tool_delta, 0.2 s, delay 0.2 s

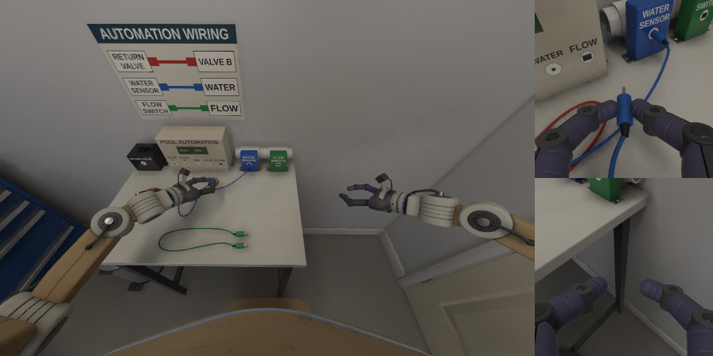R 278 500 371, -53 56 64, 77 0 64, 28, tips 0 -23 146, 0 22 146. L -212 511 428, 44 47 77, 87 0 -49, 8, tips 0 13 146, 0 -11 146. Base. Head 0 49. Camera 591, 0 75 66, 100 0 0

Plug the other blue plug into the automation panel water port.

R500500500500500500501t500500500i500500500 L497451522531500484492t500475486i500536477 B500500500
